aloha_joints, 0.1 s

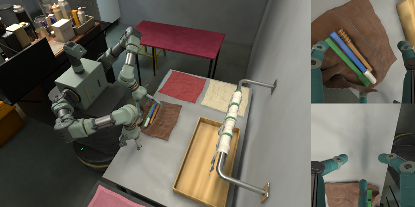R joints 119 38 -105 80 -109 119 29, 544 -264 846, 0 1 -100, -87 49 1, 70, tips 0 -43 147, 37 21 147, -37 21 147. L joints 136 8 -118 109 -109 72 78, 521 -6 854, 59 0 -81, 81 0 59, 142, tips 0 82 147, 71 -41 147, -71 -41 147. Torso joints 79. Base. Camera 925 -731 1769, -31 61 -73, 91 41 -4
[2.380, 0.140, -2.067, 1.900, -1.898, 1.260, 1.362, 1.00, 0.000, 0.082, 0.147, 0.071, -0.041, 0.147, -0.071, -0.041, 0.147, 2.070, 0.665, -1.840, 1.391, -1.897, 2.077, 0.499, 0.49, 0.000, -0.043, 0.147, 0.037, 0.021, 0.147, -0.037, 0.021, 0.147, 0.079, 0.000, 0.000, 0.000]

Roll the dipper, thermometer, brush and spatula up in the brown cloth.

[2.380, 0.140, -2.067, 1.900, -1.898, 1.260, 1.362, 1.00, 0.000, 0.082, 0.147, 0.071, -0.041, 0.147, -0.071, -0.041, 0.147, 2.073, 0.620, -1.852, 1.291, -1.847, 2.113, 0.335, 0.43, 0.000, -0.040, 0.147, 0.034, 0.019, 0.147, -0.034, 0.020, 0.147, 0.079, 0.000, 0.000, 0.000]
